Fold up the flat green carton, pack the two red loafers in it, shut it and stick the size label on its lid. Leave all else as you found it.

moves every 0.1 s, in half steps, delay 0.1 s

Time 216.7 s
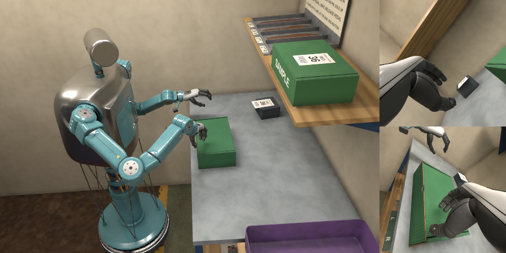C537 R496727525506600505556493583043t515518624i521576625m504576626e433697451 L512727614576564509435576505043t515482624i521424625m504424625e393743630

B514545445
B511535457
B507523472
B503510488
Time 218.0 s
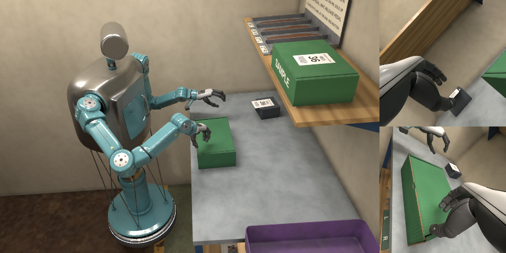C537 R498727524507600504569493572043t515518624i521576625m504576626e423697463 L528727608577564496437576516043t515482624i521424625m504424625e417743647

Le530482562
Le534478564
Le538474562
Le540472561
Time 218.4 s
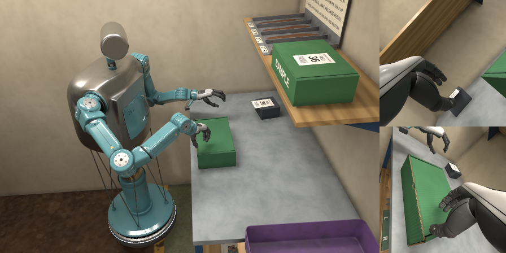C537 R498727524507600504569493572043t515518624i521576625m504576626e423697463 L528727609577564496437576516043t515482624i521424625m504424625e425738661

R513498498500496500500 L511504504498500499500t500496500i500505500m500505500e537472552
R546492493498484503500 L536514517494500494500t500495500e524484526
R578486486497474505500 L563524528491500488500i500505500m500505500
R594486484497470505500 L575532531491498483500t500496500i500505500m500505500
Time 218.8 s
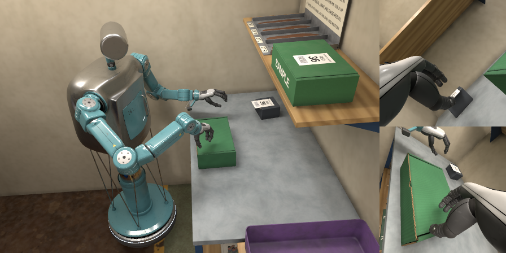C537 R504726523505600503563494577043t515518624i521576625m504576626e426696465 L533729611579561494440579514035t515479624i521428625m504428625e430735667

R591484484497470505500 L575536526493494480500t500496500
R578486486496474502500 L573536522493490480500t500499500i500501500m500501500e503536404
R563488488496478502500 L573536518494486483500t500493499i500505499m500502499e516530391
R537496492497488501500 L573534513495482485500t500499500i500501500m500501500e538514413
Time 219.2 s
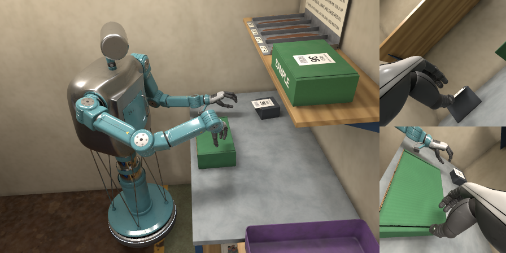C537 R522723520501600502546497589043t515518624i521576625m504576626e443687480 L550735616587550496450587506028t515476624i521432625m504432625e431740655

R514498497 L574530512497480486500t500494499i500505499m500503500e561496452
L568520510498476487500t500501500i500498500m500500501
L560514508498474492500m500499500
R501502498500500500500 L537510504498480496500e545486480
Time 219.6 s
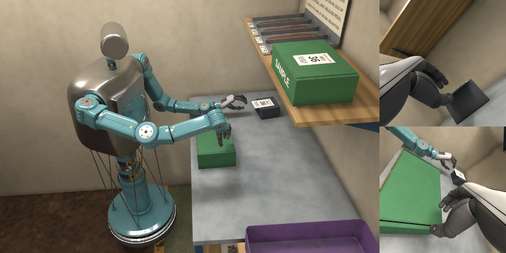C537 R525722519501600502543498590043t515518624i521576625m504576626e448683487 L566741619590541510459591496024t515472624i521434625m504433625e445740640

L515504502e521492496
Le503498502
hold
R500500500
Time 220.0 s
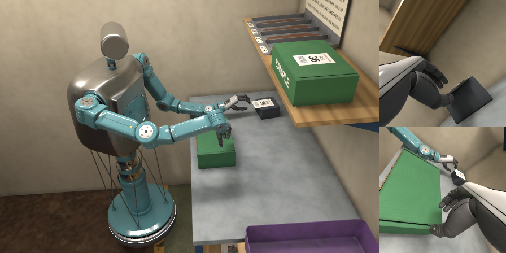C537 R525722519501600502543498590043t515518624i521576625m504576626e448683487 L568742620590541514460591494026t515473624i521433625m504433625e448739640

hold
hold
L511502502
L524504503
L534506506
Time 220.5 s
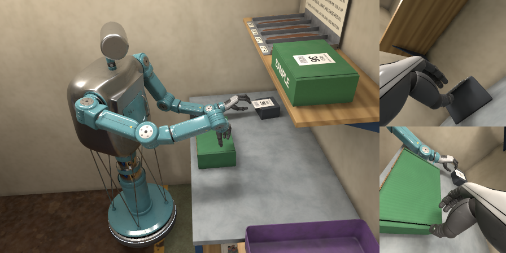C537 R525722519501600502543498590043t515518624i521576625m504576626e448683487 L570742620590541514459591494026t515473624i521433625m504433625e450738639

L534506506
L529504506
L523502504
L520500502
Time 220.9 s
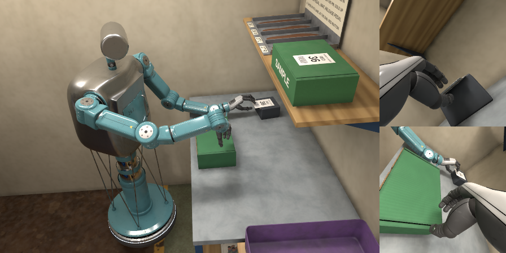C537 R525722519501600502543498590043t515518624i521576625m504576626e448683487 L576743621590541514460591494026t515473624i521433625m504433625e456735639

L519500504
L512500503
hold
hold
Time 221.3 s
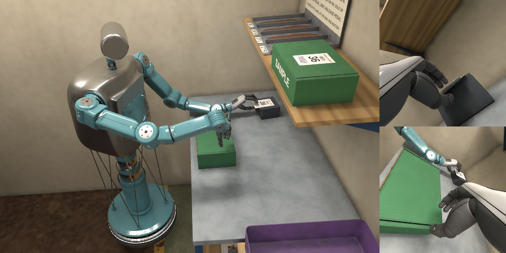C537 R525722519501600502543498590043t515518624i521576625m504576626e448683487 L579743621590541514460591494026t515473624i521433625m504433625e459733639

hold
hold
hold
L499502497
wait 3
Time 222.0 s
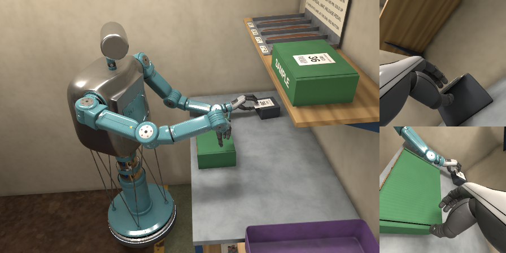C537 R525722519501600502543498590043t515518624i521576625m504576626e448683487 L579743621590541514459591494026t515473624i521433625m504433625e459733639

Lt500497500i500503500m500504500
Lt500496500i500504500m500505500
Lm500505500
Lt500497500i500504500m500505500
Lt500497500i500504500m500505500
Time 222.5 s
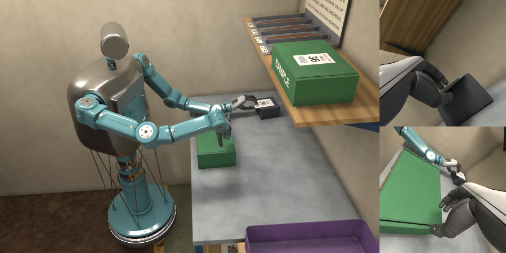C537 R525722519501600502543498590043t515518624i521576625m504576626e448683487 L579743621590541514459591494018t515470624i521436625m504438625e459733639

Li500504500m500505500
Lt500497500i500504500m500505500
Lt500497500i500504500m500501500
Lt500497500i500504500
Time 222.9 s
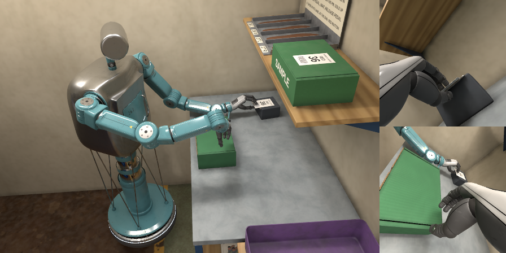C537 R525722519501600502543498590043t515518624i521576625m504576626e448683487 L579743621590541514460591494010t516467624i521441625m504442626e459733639

Lt500497500i500505500m500499499
Lt499497501i501500500
Lt499497501i500499500
Lt500496500
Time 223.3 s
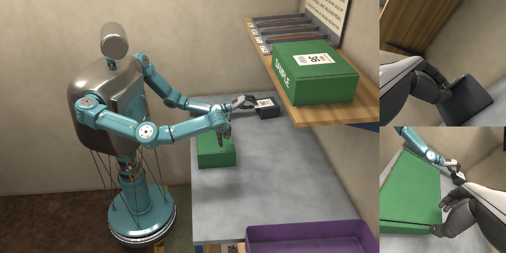C537 R525722519501600502543498590043t515518624i521576625m504576626e448683487 L579743621590541514460591494006t515463625i521442626m504442625e459733639

Lt500494500
Lt500495498i500504499m500501500
Lt501491496i500509497m500503499
Lt502486493i499513495m500505498
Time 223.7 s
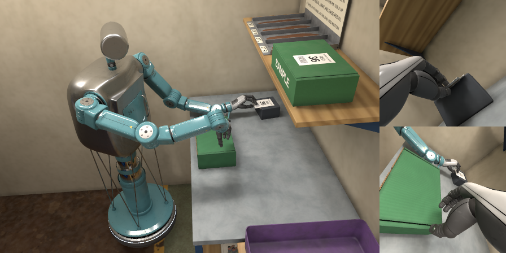C537 R525722519501600502543498590043t515518624i521576625m504576626e448683487 L579743621590541514459591494001t515458624i521443626m504442625e459733639

Lt502484493i499513495m500505498
L498498499
L496490500
L494484499500500500500
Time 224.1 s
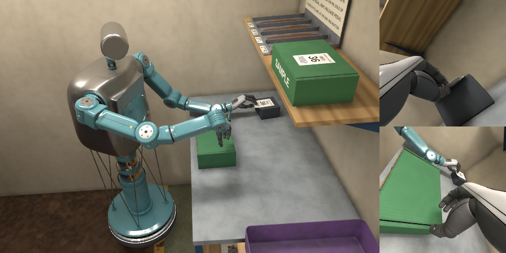C537 R525722519501600502543498590043t515518624i521576625m504576626e448683487 L579742621590541514460591494000t516456623i521444625m504443624e459733639

L490478497i499513495m500505498
L488468497t501487495
L489458498t501488495
L491450499m501506497
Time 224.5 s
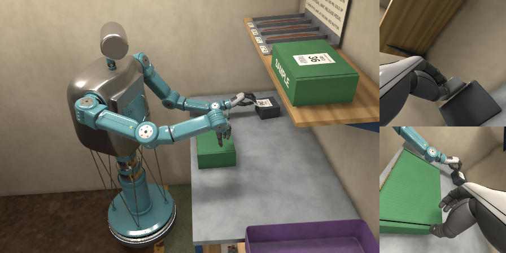C537 R525722519501600502543498590043t515518624i521576625m504576626e448683487 L577737621590541514460591494000t515455622i521445625m504443625e457735639

L488446500
L487444499e490504501
L488444497e497500510
L489446498e500500507
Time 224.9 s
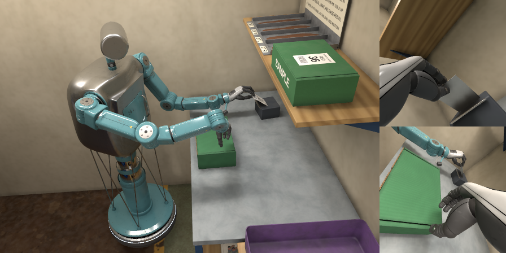C537 R525722519501600502543498590043t515518624i521576625m504576626e448683487 L575724620590541514460591494000t515455623i521445625m505444624e453736638

L489448498
L491454499
L496472500
hold
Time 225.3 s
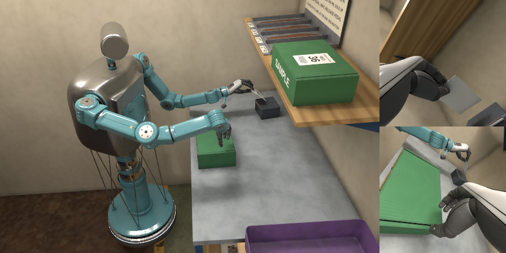C537 R525722519501600502543498590043t515518624i521576625m504576626e448683487 L573716620590541514460591494000t515455623i521445625m505444624e454736638

L500500500
hold
hold
L495488492499512502500
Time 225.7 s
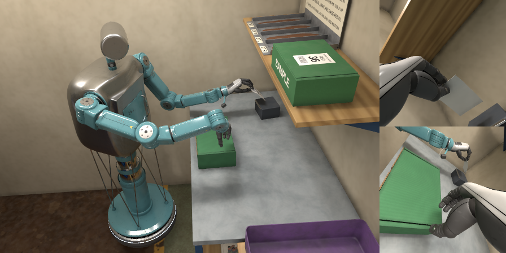C537 R525722519501600502543498590043t515518624i521576625m504576626e448683487 L573715620590541514460591494000t515455623i521445625m505444624e454736638

L486472480500526504500
L471458459500532507500
L456458437501528510500
L447464422503522511500
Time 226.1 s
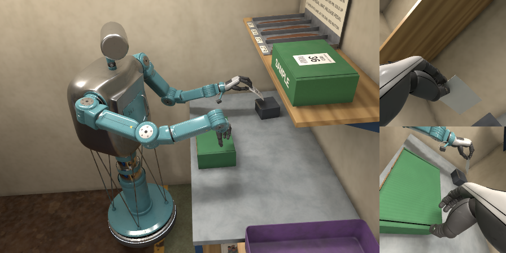C537 R525722519501600502543498590043t515518624i521576625m504576626e448683487 L569709614590544499456590501000t515455623i521445625m505444624e454735647

L441470416505514512500t502489495e512490512
L436476416503508511500e508498486
L432480418503504511500e503508464
L430486419502500508500e496514449
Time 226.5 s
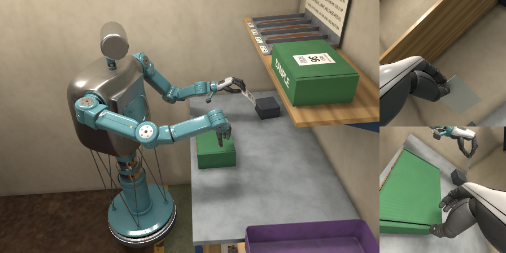C537 R525722519501600502543498590043t515518624i521576625m504576626e448683487 L556704596585551492449586507000t515455622i521445625m505444624e456733650

L429488420503498507500
L426492421502496504500
L425496423502496504500e493510442
L422502423502494501500e508498463
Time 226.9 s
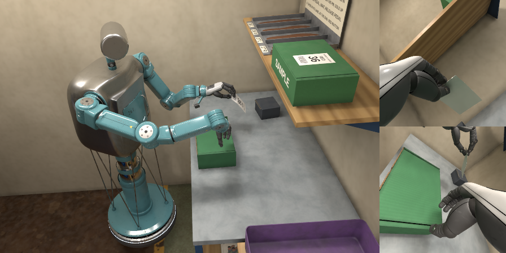C537 R525722519501600502543498590043t515518624i521576625m504576626e448683487 L540702580583555494445583508000t515455622i521446625m505444624e454736638

L423506426501494498500e522490471
L420512427500492496500e521488468
L421520430499492495500e501496456
L423532433497492489500e473510451
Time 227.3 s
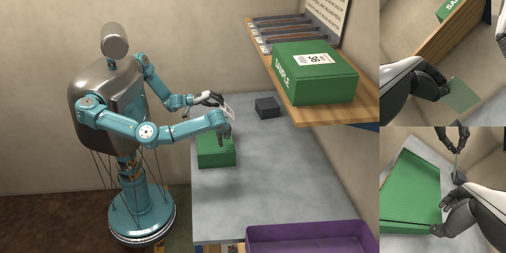C537 R525722519501600502543498590043t515518624i521576625m504576626e448683487 L524703564585553499447585506000t515455622i521446625m505444624e457735630

L426546437498490485500e458516454
L439554450496492479500
L457554463495494476500
L476540481496498484500
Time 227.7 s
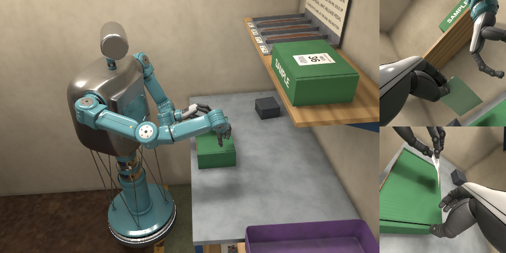C537 R525722519501600502543498590043t515518624i521576625m504576626e448683487 L509714552591540504460592500000t515455622i521446625m505444624e449738621

L492516493498500492500
hold
hold
L500500500t501489496i499512495m500506497
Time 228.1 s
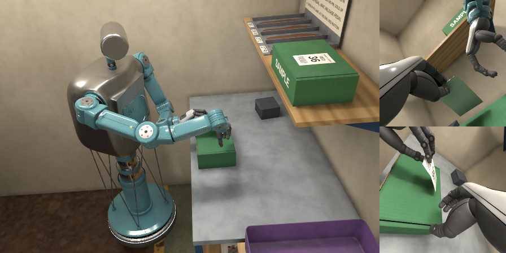C537 R525722519501600502543498590043t515518624i521576625m504576626e448683487 L508716551593537503463593499000t515455622i521446625m505444624e448738621

L500506500
L500518500
L500528500
L500532500
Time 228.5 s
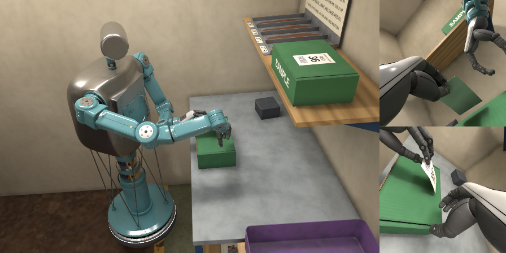C537 R525722519501600502543498590043t515518624i521576625m504576626e448683487 L508718551593537503463593499000t515456623i521446625m504444624e448738621

L497532501
L495528501
R498502511 L493524500
R498508538 L491522499
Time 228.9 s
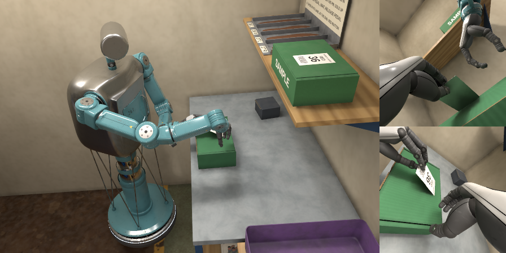C537 R525722519501600502543498590043t515518624i521576625m504576626e448683487 L507724551593537503463593499000t515456623i521446625m504444624e446739622

R500514563 L488522500
R498516573 L488520500
R498518573 L488520500
R497518572 L489520498
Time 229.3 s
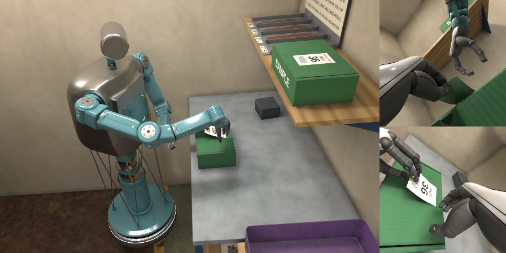C537 R525725532501600502543498590043t515518624i521576625m504576626e448686490 L505728551593537503463593499000t515456623i521446625m504444624e444740623

R499516572500502500500 L489518498
R498516573 L491516499
R499518564 L493512500
R499522541 L497506501
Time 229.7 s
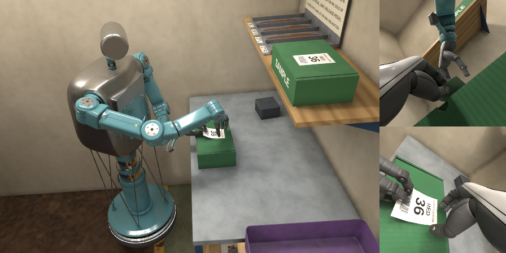C537 R524729547501600501544499590043t515518624i521576625m504576626e450688497 L503732551593537503463593499000t515456623i521446625m504444624e442740623

R499524521
R498524511
R499522509 L500500500
R501518505
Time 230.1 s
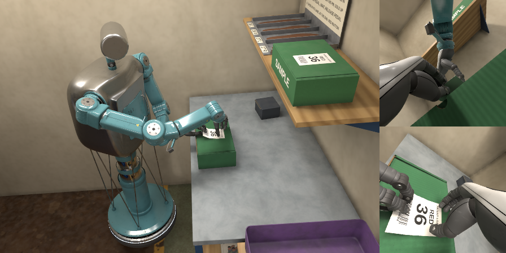C537 R524733552501600501544498590043t515518624i521576625m504576626e451691501 L503733551593537503463593499000t515456623i521446625m504444624e442740623

R502514501
hold
R499514497t500502500
Rt500503500
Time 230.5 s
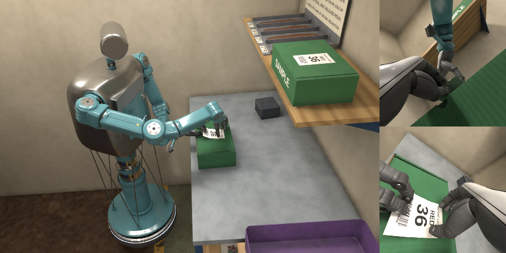C537 R524734552501600501544499590045t515516624i521576625m504576626e451691502 L503733551593537503463593499000t515456623i521446625m504444624e442740623

hold
Lt501491496i499511495m500505497
Rt500504500 L500498500t501496499i499504498m500502499
L500496500t500501500i500499500m500499500
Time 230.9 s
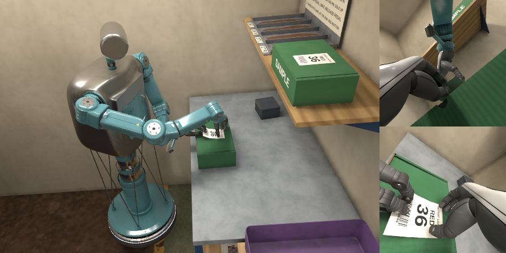C537 R524734552501600501544499590045t515516624i521576625m504576626e451691502 L503733551593537503463593499000t515456623i521446625m504445624e442740623

Rm500501499 L500494500t500501500
Rt500504500 Lt500502500i500498500m500498500
Rt500505500 L503494499t500502500i500497500m500497500
L501494498t500505500i500495500m500495500
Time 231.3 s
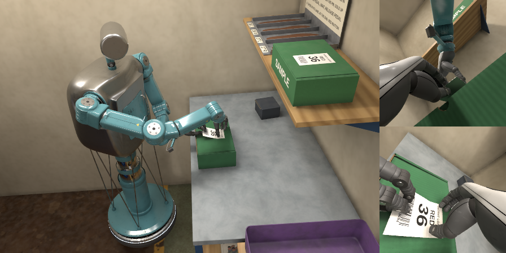C537 R524734552501600501544499590045t515516624i521576625m504577625e451691502 L503731551593537503463593499001t515459623i521444625m504442624e442740623

Rt500504500i500499500 L496494500t500509500i500495500m500495500
Rt501507499i500496499m500499500 L491496499t500510500i500496500m500497501e502500501
Rt501509499i500495499m500498500 L484498500t500508500e498502499
L476498497t500505500e492502498
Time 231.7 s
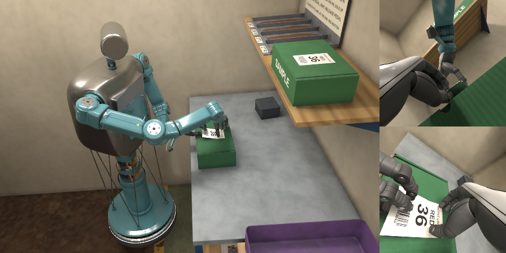C537 R524734552500600501544499590043t516517624i521573625m504576625e451691502 L502731551593537503463593499018t515471624i521438625m504438625e443740623

L472496497
Rt498505500i500500501 L473496498t499500500
Rt497501500i500502501 L475496506
Rt497499501 L477496519t499497499
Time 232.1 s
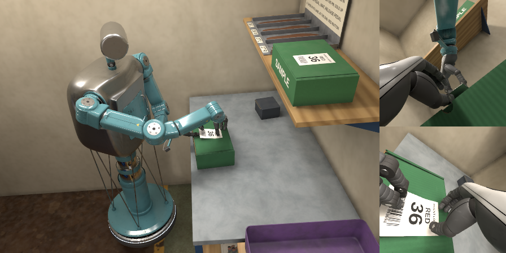C537 R524734552500600501544499590036t518522624i521571625m504575625e451691502 L498730551593537503463593499021t516474625i521438625m504438625e441741623

Rt496496501i500504501m500501501 L483494532t499496499
Rt495494501i500503500 L491492543501498503500t497495499
R501504494t494493501 L500488558500492504500
R500494493t493492501e498494487 L510486573499484506500t493496499
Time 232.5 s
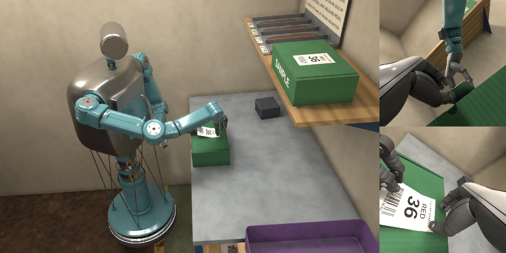C537 R524734553500600501544499590039t518522624i521575625m504576625e451691502 L496728559592538504462592498017t520470624i521438625m504438625e439742630

R474490494t494492500e487504460 L516484582498480508500
R441488497t498498500 L518482583499478509500t495498500
R444504497t501501500 L519482581500478507500e505498535
R473522498t502503500 L521482578499480506500t501501500
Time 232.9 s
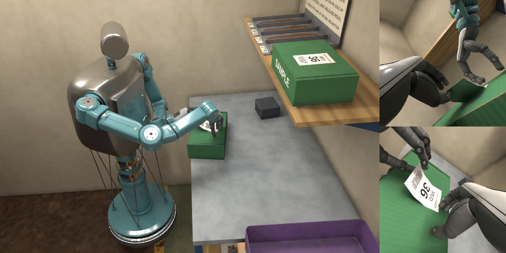C537 R515733551501600501544498590046t513515625i521576625m504576625e447694492 L499725577588543517457590491015t512467624i521438625m504438625e439742638

R495524501t502502500 L524482577498480508500t503501500
R500516500 L524480577498480508500
R498508499t502503500 L525482575498480508500e490498524
R498496499t503504500 L527482576499478506500e483500520
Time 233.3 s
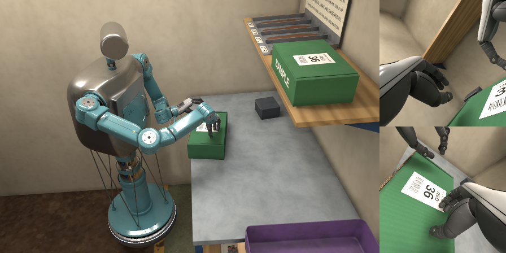C537 R515734552501600501544499590046t513515625i521576625m504576625e446695492 L503721591584548527455588484015t515468624i521438625m504438625e439741643

R473490498 L527482576499478506500e490498520
R441488497 L523480574499480506500e503496523
R445504498t499500500 L514486550499486506500
R475520499t499499500 L506494522
